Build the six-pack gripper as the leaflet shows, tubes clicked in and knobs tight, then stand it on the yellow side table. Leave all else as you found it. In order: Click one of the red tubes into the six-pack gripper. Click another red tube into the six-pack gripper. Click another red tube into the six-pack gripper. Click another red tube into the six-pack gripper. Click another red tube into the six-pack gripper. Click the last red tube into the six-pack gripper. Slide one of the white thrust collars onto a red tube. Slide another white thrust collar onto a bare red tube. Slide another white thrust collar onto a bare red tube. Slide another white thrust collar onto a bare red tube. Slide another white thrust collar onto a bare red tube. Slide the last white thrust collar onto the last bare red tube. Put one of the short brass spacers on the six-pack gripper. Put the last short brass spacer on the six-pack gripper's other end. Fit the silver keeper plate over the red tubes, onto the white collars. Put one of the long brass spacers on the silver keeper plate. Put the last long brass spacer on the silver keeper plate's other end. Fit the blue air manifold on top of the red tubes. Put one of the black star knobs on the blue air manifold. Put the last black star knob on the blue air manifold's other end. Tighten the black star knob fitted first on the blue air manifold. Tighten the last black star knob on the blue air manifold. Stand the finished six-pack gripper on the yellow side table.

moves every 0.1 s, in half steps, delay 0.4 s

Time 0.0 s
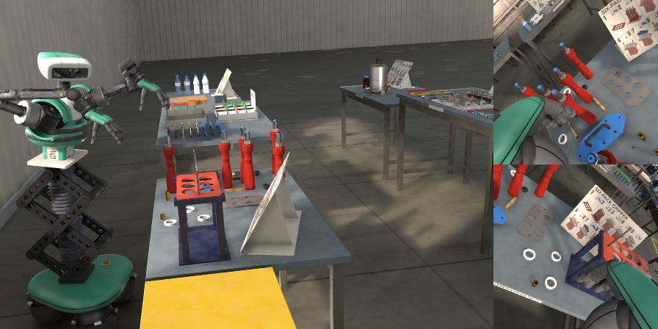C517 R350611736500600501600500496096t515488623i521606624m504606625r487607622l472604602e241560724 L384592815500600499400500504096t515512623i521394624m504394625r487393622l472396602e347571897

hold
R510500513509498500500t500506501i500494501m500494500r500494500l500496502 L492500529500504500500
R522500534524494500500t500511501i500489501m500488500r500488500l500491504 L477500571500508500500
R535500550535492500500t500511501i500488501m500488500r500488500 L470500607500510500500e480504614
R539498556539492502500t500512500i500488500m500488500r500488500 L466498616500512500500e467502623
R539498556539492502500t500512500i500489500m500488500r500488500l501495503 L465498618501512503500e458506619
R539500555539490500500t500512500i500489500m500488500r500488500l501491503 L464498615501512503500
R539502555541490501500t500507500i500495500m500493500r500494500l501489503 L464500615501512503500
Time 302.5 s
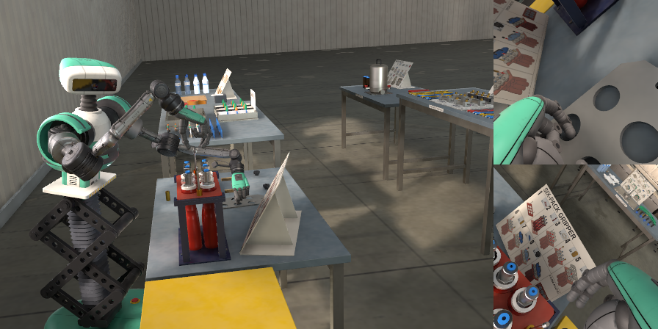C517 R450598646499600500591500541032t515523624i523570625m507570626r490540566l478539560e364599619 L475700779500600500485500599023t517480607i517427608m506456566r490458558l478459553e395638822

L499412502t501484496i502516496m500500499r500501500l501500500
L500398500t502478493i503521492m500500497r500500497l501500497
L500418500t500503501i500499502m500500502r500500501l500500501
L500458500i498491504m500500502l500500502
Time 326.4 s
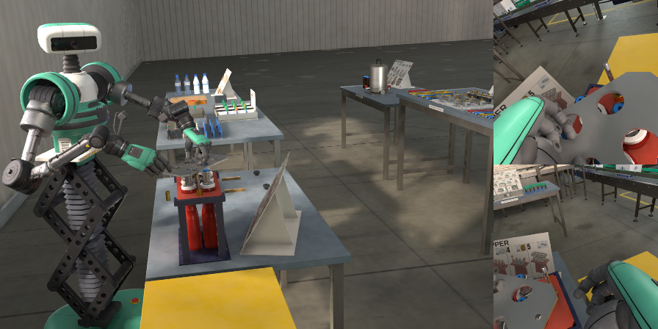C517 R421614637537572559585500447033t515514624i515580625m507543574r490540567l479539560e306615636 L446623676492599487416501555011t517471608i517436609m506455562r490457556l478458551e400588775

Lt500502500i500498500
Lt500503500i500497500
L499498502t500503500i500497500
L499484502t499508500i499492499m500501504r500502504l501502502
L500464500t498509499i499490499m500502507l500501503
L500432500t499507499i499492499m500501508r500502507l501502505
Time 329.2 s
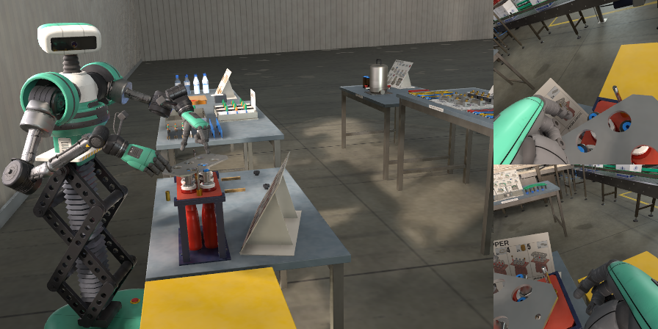C517 R421614637537572559585500447033t515514624i515580625m507543574r490540567l479539560e306615636 L446608676492599487416500555072t515512623i515394623m506457574r490459566l478461560e402582774

L554498585469498521500i500512500
L554504581470500519500t500497498i500506500
L551516577471500520500t500492499i500505500
L549528576471500520500t500496500i500504500
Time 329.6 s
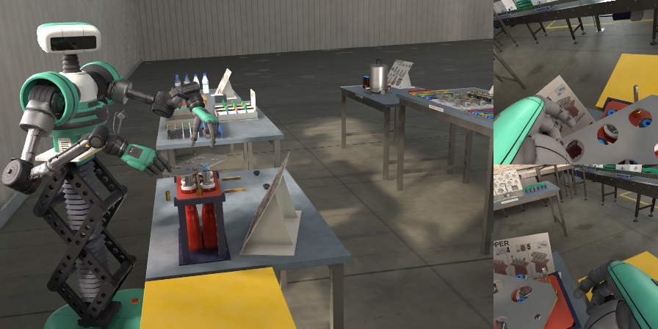C517 R421614637537572559585500447033t515514624i515580625m507543574r490540567l479539560e306615636 L455605690481594470416500554048t515497626i515412625m506457574r490459566l478461560e403586788

L548540576471500520500t500483500i501518498m500500498r500500498l500499498
L544546570472498518500t500497500i500501500m500499500r500501500l501500500
L529534543482498512500t499496500
Li499491501m500500501r500500501
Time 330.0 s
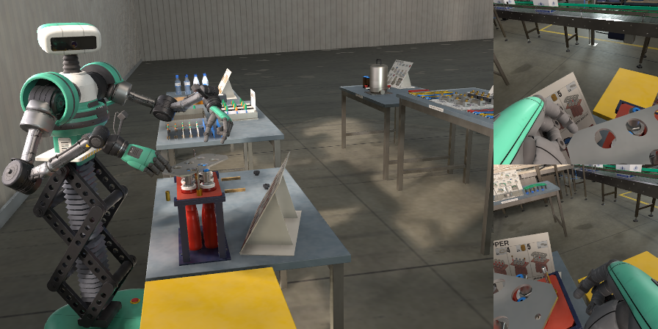C517 R421614636537572559585500447033t515514624i515580625m507543574r490540567l479539560e306615636 L464607705469582452416500554038t516491624i515420625m506457574r490459566l478461560e400592797

hold
L496498498500500500500
hold
hold
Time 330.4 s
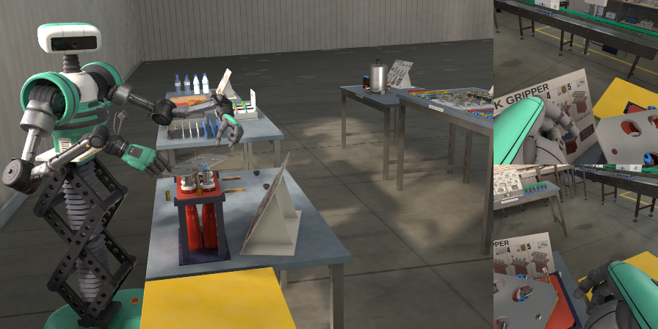C517 R421614637537572559585500447033t515514624i515580625m507543574r490540567l479539560e306615636 L470614714463572441416500554031t515486624i515423625m506456574r490460566l479461560e398595800

L502500501
R501504503 L499504497
R507528514 L491528485
R513554525500502500500 L483554475
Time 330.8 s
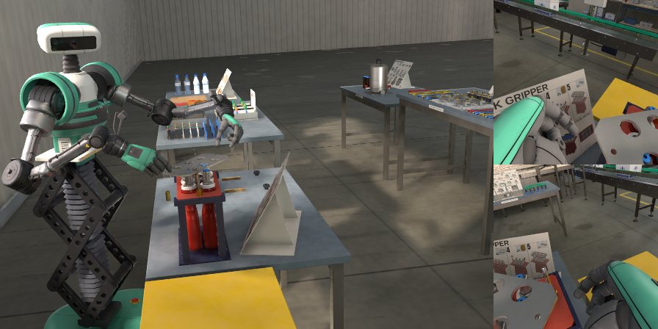C517 R421614637537572559585500447033t515514624i515580625m507543574r490540567l479539560e306615636 L470614714463572441416500554032t515486624i515421626m506457574r490460566l479461560e398595800

R519564532 L479564469
R521554536 L478554466
R520532533 L480534467
R517510527 L482512472
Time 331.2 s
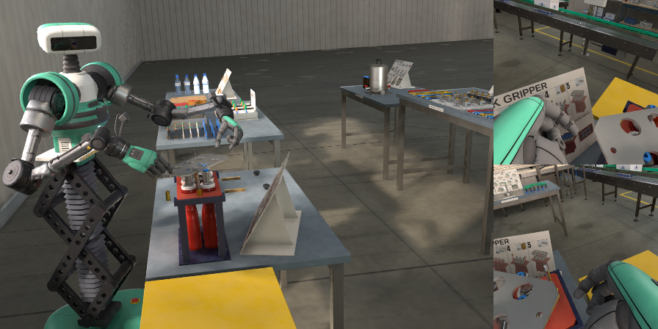C517 R422619639537572559585500447033t515514624i515580625m507543574r490540567l479539560e306616638 L469619711463572441416500554032t515486624i515421626m506457574r490460566l479461560e397598798

R509480515 L488480484
R504456506 L495456496
R502440501 L499440502e514478513
R504440500500498500500 L497440503500496500500t501500500
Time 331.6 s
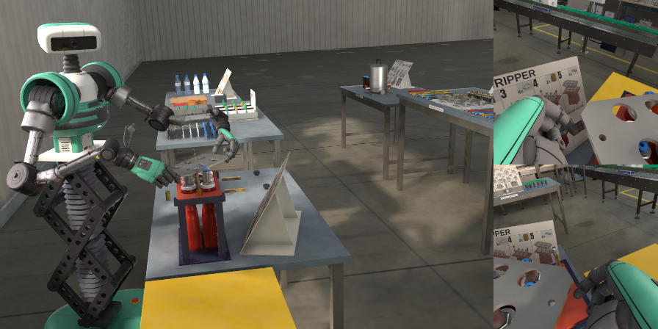C517 R426627645537572559584500446033t515514624i515580625m507543574r490540567l479539560e307619641 L465626706463572441416500554032t515486624i515421626m506457574r490460566l479461560e395601796

R515458491500486500500i500499500 L483458508500486500500t502500500
R526482485500474500500 L469480515500476500500
R535494480500468500500 L462496516500470500500
R537496481500468500500t502500500 L460498515499468502500i501499500
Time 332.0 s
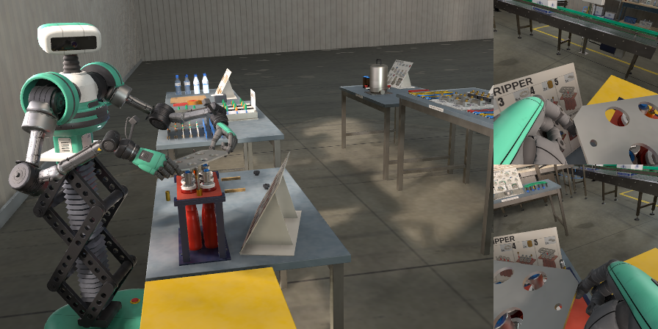C517 R427617646537572559584500446033t514514624i515580625m507543574r490540567l479539560e311617638 L464617705463572441415500553032t514485624i515421625m506457574r490460566l479461560e396598798

R538496484500468500500 L459498513499468502500t503501500
R539498486500468500500i501500500 L460498511500468500500
R538498488500468500500 L459498508500468500500
R539498491500470500500t502501500 L458500506500468500500
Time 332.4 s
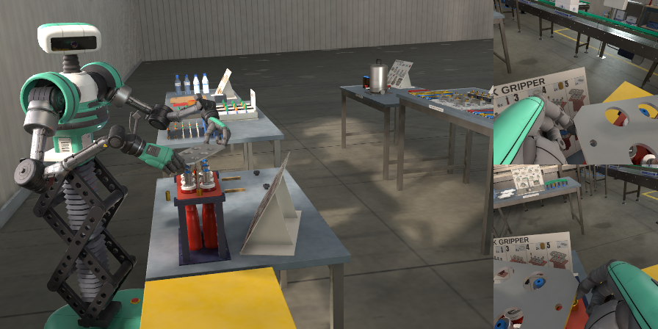C517 R432615643527572564592501461032t514514624i515579625m507543574r490540567l479539560e318613634 L459615707474573436408500538032t514485624i515421625m506457574r490460566l479461560e393601805

R540498494500470500500 L459500504500468500500t502500500
R541498496500468500500t502500500 L458498501500468500500
R540498498500468500500 L459498499500468500500
R539498500500470500500t502500500 L460500497500470500500
